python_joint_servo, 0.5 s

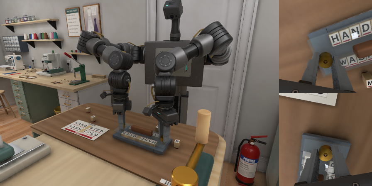R joints 106 22 -114 99 -70 12 67, 536 -183 62, 0 0 -100, -99 -15 0, 24. L joints 108 -8 -127 68 -58 31 -61, 593 13 62, 0 0 -100, -76 -65 0, 24. Torso joints 722. Base. Camera 1186 86 433, -92 -26 -30, -27 96 -2
right.servo_j([1.857, 0.391, -1.994, 1.722, -1.223, 0.218, 1.163])
right.gripper.move(0.024)
left.servo_j([1.888, -0.145, -2.223, 1.181, -1.021, 0.547, -1.059])
left.gripper.move(0.024)
torso.move(0.722)
base.move(0.000, 0.000, 0.000)

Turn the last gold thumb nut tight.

right.servo_j([1.855, 0.392, -1.992, 1.722, -1.226, 0.216, 1.179])
right.gripper.move(0.044)
left.servo_j([1.889, -0.146, -2.226, 1.182, -1.016, 0.550, -1.073])
left.gripper.move(0.044)
